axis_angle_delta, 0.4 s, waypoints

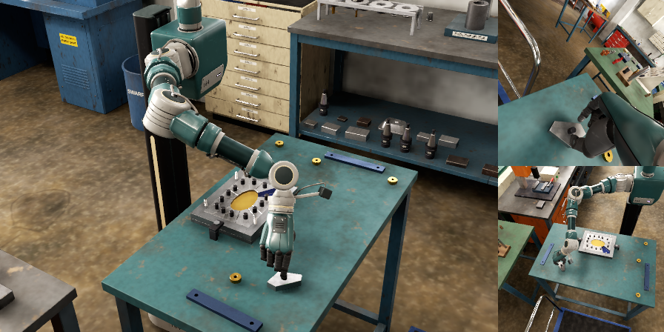R 614 -497 54, -1 0 -100, 35 -94 0, 15, tips 15 26 125, 15 68 126, 6 43 74, -10 40 66, -22 39 60. Base. Camera 1051 -1426 993, -42 74 -53, 88 48 -3

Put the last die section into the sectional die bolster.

position: 0.0 0.1 -0.2; rotation: -0.15 -0.97 0.21 0.4; thumb: 0.0 0.0 0.0; index: 0.0 0.0 0.0; middle: 0.0 0.0 0.0; ring: 0.0 0.0 0.0; little: 0.0 0.0 -0.1
base: 0.0 0.0 0.0
